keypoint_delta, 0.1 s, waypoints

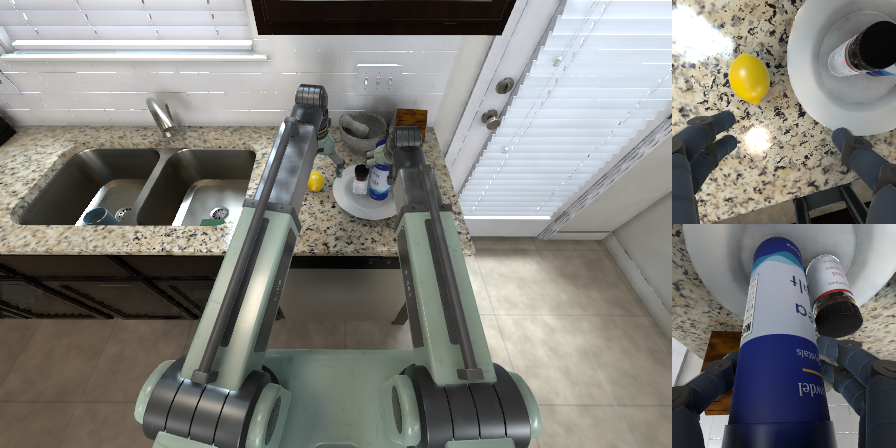R 147 572 650, -2 79 62, -100 0 -3, 60, tips 0 -43 145, 12 34 146, -12 33 147. L -39 571 618, 6 99 16, 93 0 -37, 84, tips 0 51 146, 12 -50 147, -12 -50 146. Camera 727, 0 81 58, 100 0 0

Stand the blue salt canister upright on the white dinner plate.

R500499498534501501467500500t500481500i500523500m500525500 L500500500505500499496501501t500501500i500499500m500500500
